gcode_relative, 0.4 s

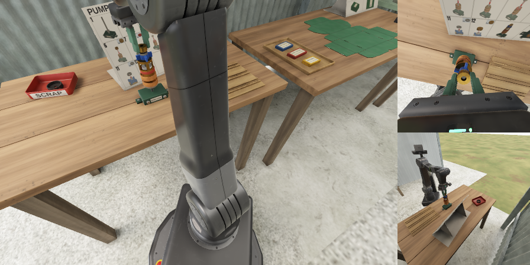R 433 309 1027, 0 -1 -100, 87 -49 0, 30. Base. Head 11 51. Camera -95 16 1303, 62 12 -78, 20 -98 0

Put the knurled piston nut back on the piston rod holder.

G91 G1 X0.4 Y0.1 Z-0.3 A0.0 B0.3 C-1.6 S40.4
